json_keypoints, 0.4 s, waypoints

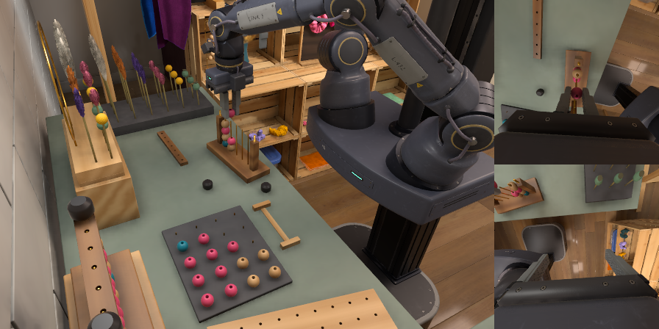R 230 -402 252, 1 0 -100, 0 -100 0, 110. L 394 -205 143, 0 0 -100, -99 -17 0, 21. Base. Camera 737 580 612, -36 -72 -60, -90 44 1
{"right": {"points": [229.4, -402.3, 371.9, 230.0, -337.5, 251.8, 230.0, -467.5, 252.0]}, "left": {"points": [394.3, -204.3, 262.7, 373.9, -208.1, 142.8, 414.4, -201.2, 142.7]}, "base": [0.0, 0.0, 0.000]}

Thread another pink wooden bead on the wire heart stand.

{"right": {"points": [230.2, -402.4, 372.0, 230.1, -337.3, 252.0, 230.1, -467.3, 251.9]}, "left": {"points": [394.0, -204.4, 212.7, 377.2, -207.6, 92.7, 411.1, -201.7, 92.8]}, "base": [-0.3, 0.4, 0.000]}
